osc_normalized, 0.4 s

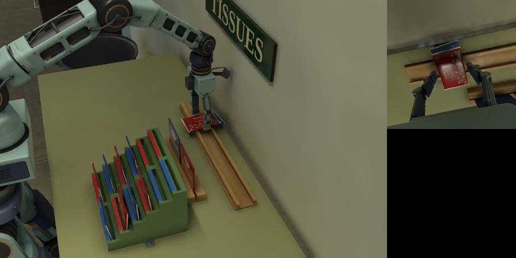R 638 155 50, 0 0 -100, 6 -100 0, 89. Base. Camera 218 -1031 971, 25 75 -61, 95 -32 -1

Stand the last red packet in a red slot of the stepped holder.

[0.001, -0.001, -0.019, 0.000, 0.000, 0.000, 0.18, 0.000, 0.000, 0.000]
